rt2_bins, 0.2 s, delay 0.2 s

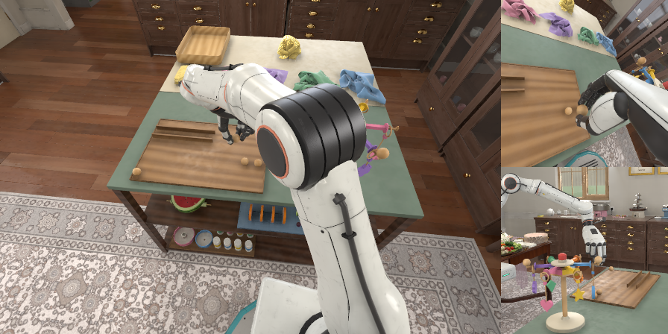R 603 382 961, -9 2 -100, 84 -53 -9, 22, tips 22 46 176, 33 89 177, 9 89 177, -15 60 80, -31 59 72. Base. Camera 14 177 1587, 60 15 -79, 25 -97 0

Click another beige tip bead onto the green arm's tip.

0 120 93 146 127 126 87 243 128 128 128 128 128 128 128 128 128 128 128 128 128 128 128 128 128 128
